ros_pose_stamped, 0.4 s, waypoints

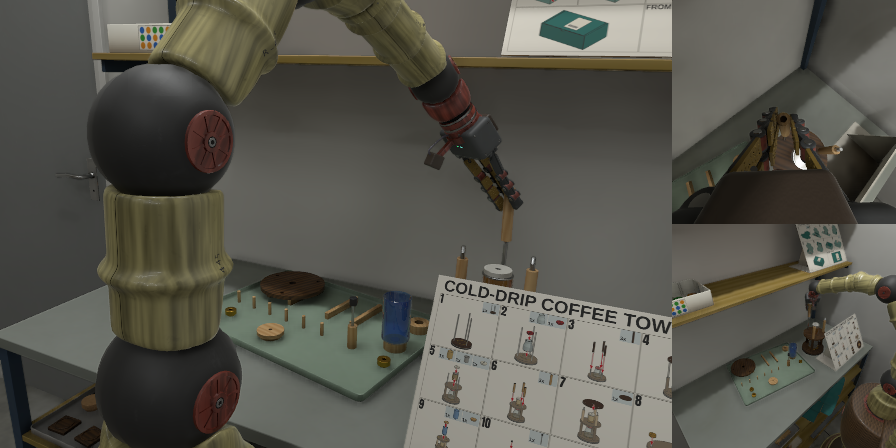R 647 -366 1172, 33 -55 -77, -82 -57 5, 18. Base. Camera -361 -225 1397, 94 17 -28, 19 -98 2
pose: {position: {x: 0.6473, y: -0.3657, z: 1.1722}, orientation: {x: 0.836, y: -0.430, z: 0.290, w: 0.180}}
gripper: {position: 0.0184}
base: {forward: 0.0000, left: 0.0000, turn_left: 0.000}

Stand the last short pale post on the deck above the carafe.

pose: {position: {x: 0.6434, y: -0.3684, z: 1.1217}, orientation: {x: 0.832, y: -0.436, z: 0.302, w: 0.161}}
gripper: {position: 0.0095}
base: {forward: 0.0001, left: -0.0001, turn_left: 0.000}
